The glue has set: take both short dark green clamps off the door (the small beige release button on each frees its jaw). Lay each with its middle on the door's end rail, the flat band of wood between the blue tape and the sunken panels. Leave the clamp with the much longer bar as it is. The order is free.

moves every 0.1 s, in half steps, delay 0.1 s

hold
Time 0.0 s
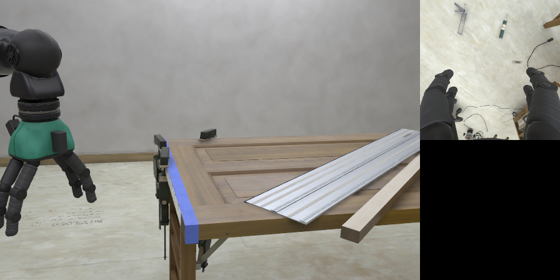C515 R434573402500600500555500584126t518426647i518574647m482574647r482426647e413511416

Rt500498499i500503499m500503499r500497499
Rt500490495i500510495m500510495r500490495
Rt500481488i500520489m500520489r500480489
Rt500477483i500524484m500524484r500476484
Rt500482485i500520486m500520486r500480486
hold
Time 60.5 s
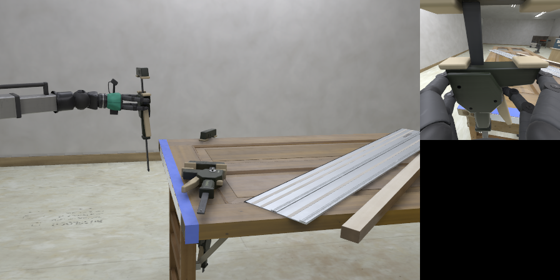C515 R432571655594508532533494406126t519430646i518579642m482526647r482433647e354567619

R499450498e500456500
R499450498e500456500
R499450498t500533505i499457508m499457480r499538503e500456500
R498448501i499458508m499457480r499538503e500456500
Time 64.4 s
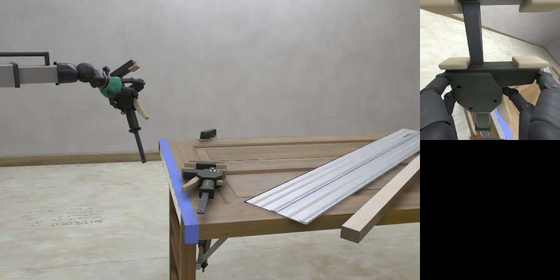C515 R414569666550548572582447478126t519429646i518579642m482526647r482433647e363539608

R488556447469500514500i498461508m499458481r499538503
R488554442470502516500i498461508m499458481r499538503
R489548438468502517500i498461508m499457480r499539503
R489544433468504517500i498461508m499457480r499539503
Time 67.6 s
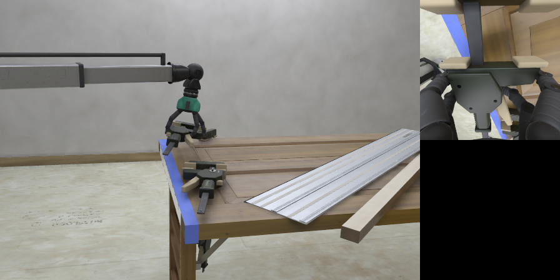C515 R475600641485598490599514493126t519430646i518579642m482526647r482434647e461539636

Ri498463508m499458481r499540503
Ri498463508m499458481r499540503
R500500500i498463508m499458481r499540503
Ri498464508m499458481r499540503
R500502500i498464508m499458481r499540503e502508499
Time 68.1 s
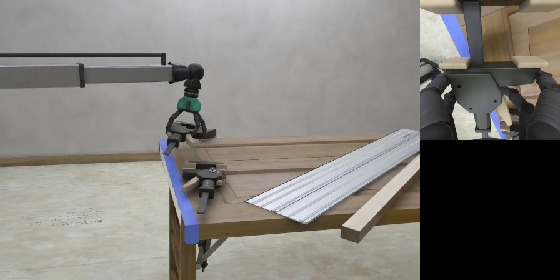C515 R475600641485598490599514493126t519430646i518579642m482526647r482434647e461539636

R500514500i498464508m499458481r499540503e502520499
R500532500i498464508r499540503e499532498
R500544500i498464508r499540503e499542496
R500550500i498464508r499540503e499544496
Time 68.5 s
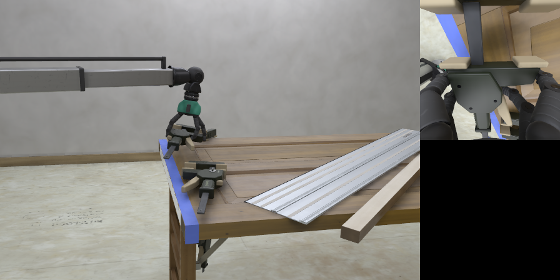C515 R475604641485598490599514493126t519430646i518579642m482526647r482434647e462542636

R499546498i498464508r499540503e499544496
R499538498i498464508m499458481r499540503e502542499
R500520500i498464508r499540503e502526499
Ri498464508r499540503e500508500
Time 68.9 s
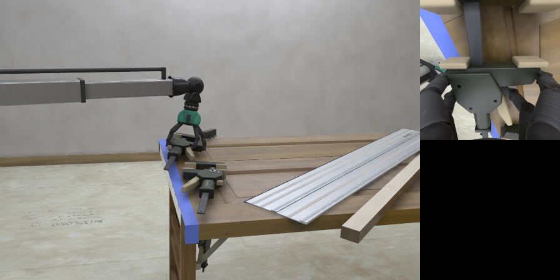C515 R475614641485598490599514493126t519430646i518579642m482526647r482434647e461552636

Ri498464508m499459482r499540503
Ri498464508r499541503
Ri498464508m499458481r499541503
R500504500t500527505i499468508m499461484r499537503
Rt500513503i499486505m500481495r500516503
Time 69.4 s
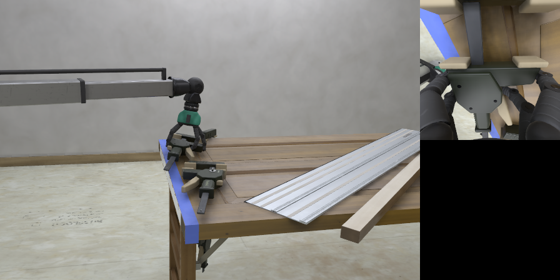C515 R475613641485598490599514493126t519430646i518579642m482526647r482434647e462553636

Rt500499500i500500501m500500501r500500501
Rt500499500i500501499m500501500r500498500
Rt500498501i500502499m500503500r500498501
R497500499t500498501i500502498m500503500r500498501
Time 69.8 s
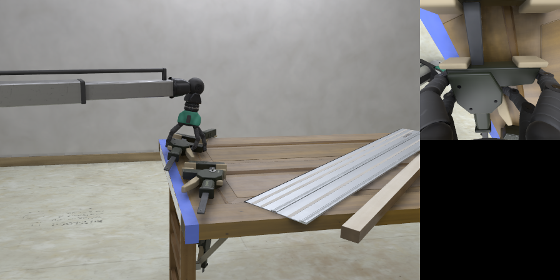C515 R475614641485598491599515493126t519427645i518583641m482528648r482431647e462553636

Rt500497501i500511494m500514499r500491497
Rt500489494i500520488m500533497r500481489
Rt500481488i500518489m500546497r500474484
Rt500477482i500509493m500550487r500476484
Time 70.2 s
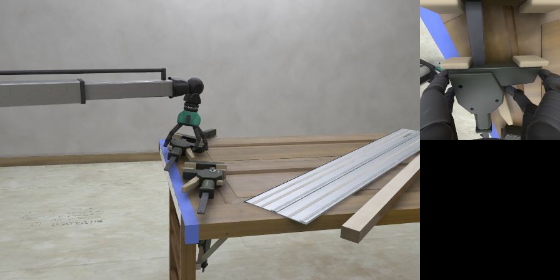C515 R475614641485598491599514493126t519421645i518593635m482542648r482422644e462553635

Rt500486487i500501498m500542482
Rt500494494m500525485
Rt500500499i500501499r500499499
Rr500502501
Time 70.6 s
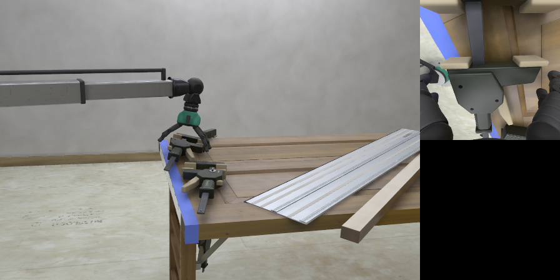C515 R475614641485598491599514493126t519400628i518599630m482596633r482399629e461553635

Rr500502501
hold
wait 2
R500492500e501492502
R500478500e501478502
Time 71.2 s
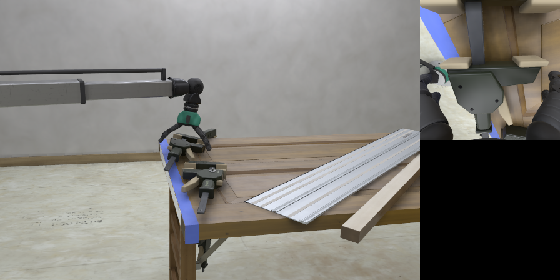C515 R475614641485598491599514493126t519401628i518601630m482599631r482402631e461553635

R500464500i500500501e501464502
R500452500i500499500e503458503
R500444500e504456505
R500444500e503456503
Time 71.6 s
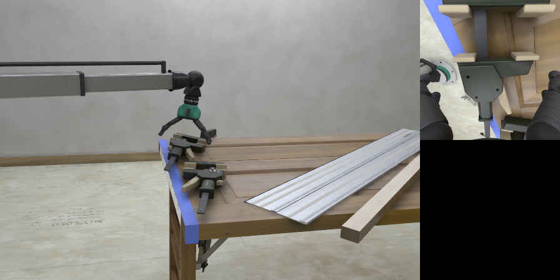C515 R475606641485598491599515493126t519401628i518600630m482599631r482402631e462546636

R500444500e503456501
R500442500e501456502
R500446500e501456502
R500446500e500456500
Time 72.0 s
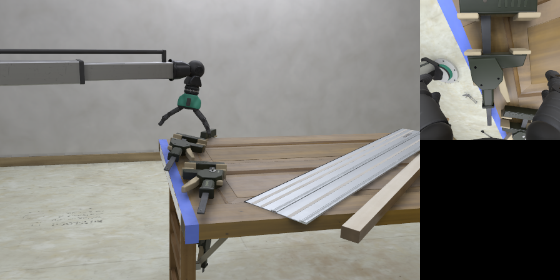C515 R475596641484598490599515493126t519401628i518597632m482599631r482402631e462536636

R500444500i500503498e501456502
R500444500e501456502
R500444500e501456502
R500448500e498456501
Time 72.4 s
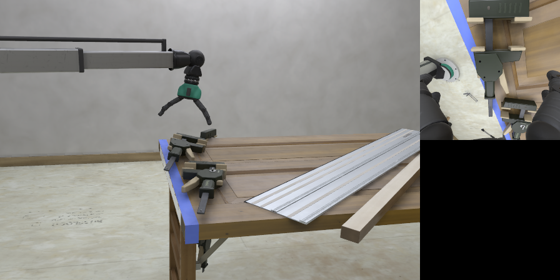C515 R475586641484598490599515493126t519401628i518599631m482599631r482402631e462526636

R500460500e496458500
R500476500e497476499
hold
hold
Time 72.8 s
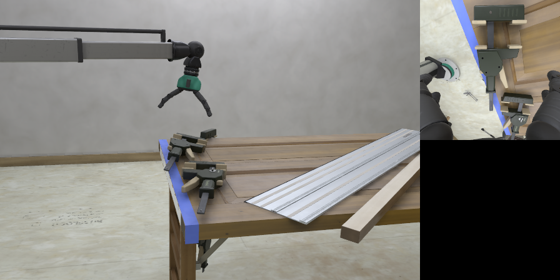C515 R475579641485599491599514493126t519401628i518600630m482599631r482402631e461518636

hold
hold
hold
hold
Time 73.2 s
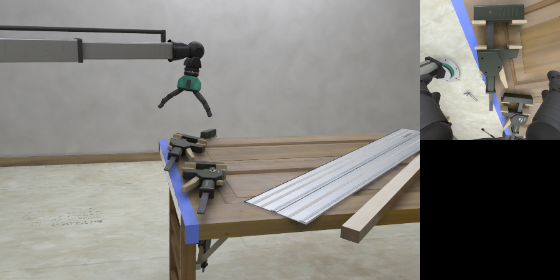C515 R475579641485598491599514493126t519401628i518600630m482599631r482402631e461518636

hold
hold
hold
hold
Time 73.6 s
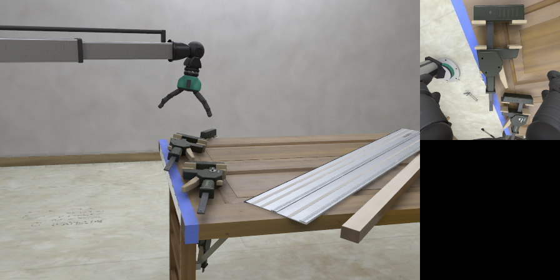C515 R475579641485598491599514493126t519401628i518600630m482599631r482402631e461518636

done
